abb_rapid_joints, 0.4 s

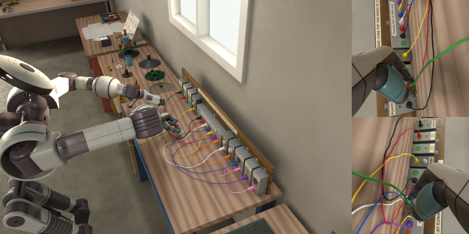R joints 126 13 -125 105 23 -67 54, 779 78 85, 64 -45 -62, 59 81 2, 0, tips 21 44 153, 24 72 155, 9 56 79. L joints 66 67 -54 111 22 -41 -5, 783 402 78, 61 49 -62, -64 77 -2, 0, tips 21 -44 153, 25 -72 156, 9 -56 79. Torso joints 462. Base. Camera 375 -1187 1194, 24 76 -61, 93 -35 -7
T_ROB_R: MoveAbsJ [126.1,12.6,-125.4,105.4,22.9,-66.7,54.0], vmax, fine, tool0;
T_ROB_R: g_MoveTo 0.0;
T_ROB_R: Set_thumb [21.3,44.1,152.9];
T_ROB_R: Set_index [24.1,71.6,155.2];
T_ROB_R: Set_middle [9.0,56.2,79.0];
T_ROB_L: MoveAbsJ [66.1,67.4,-54.2,111.5,22.1,-41.5,-4.8], vmax, fine, tool0;
T_ROB_L: g_MoveTo 0.0;
T_ROB_L: Set_thumb [21.5,-44.3,152.9];
T_ROB_L: Set_index [25.2,-71.7,155.6];
T_ROB_L: Set_middle [8.9,-56.3,79.0];
Set_torso [461.8];
Set_base [0.0,0.0,0.0];

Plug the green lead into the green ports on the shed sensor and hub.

T_ROB_R: MoveAbsJ [121.0,12.4,-119.7,94.8,18.6,-47.1,40.6], vmax, fine, tool0;
T_ROB_R: g_MoveTo 0.3;
T_ROB_R: Set_thumb [23.5,58.0,148.8];
T_ROB_R: Set_index [26.0,57.0,150.5];
T_ROB_R: Set_middle [9.0,56.2,78.9];
T_ROB_L: MoveAbsJ [78.8,65.5,-66.3,100.3,50.9,-24.2,-35.8], vmax, fine, tool0;
T_ROB_L: Set_thumb [24.3,-58.6,148.1];
T_ROB_L: Set_index [27.1,-56.7,150.4];
T_ROB_L: Set_middle [8.9,-56.3,78.9];
Set_base [0.1,0.0,0.0];
